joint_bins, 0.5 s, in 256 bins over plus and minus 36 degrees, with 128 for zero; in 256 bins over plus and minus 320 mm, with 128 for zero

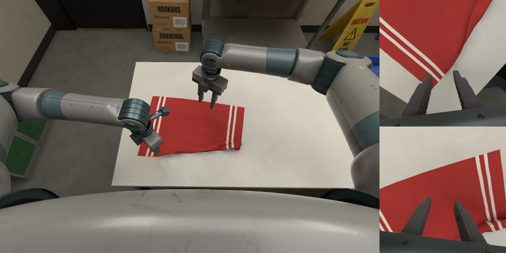R joints 67 24 -89 96 -112 84 -71, 574 -74 906, -1 -1 -100, -58 -81 1, 50. L joints 59 39 -97 133 52 -89 50, 371 149 893, 3 1 -100, -72 -69 -3, 46. Torso joints 858. Base. Head 0 63. Camera 119 1 1562, 45 0 -89, 0 -100 0

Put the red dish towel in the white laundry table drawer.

133 96 124 78 135 119 63 99 117 108 141 115 127 115 196 92 128 128 128 128 128 128
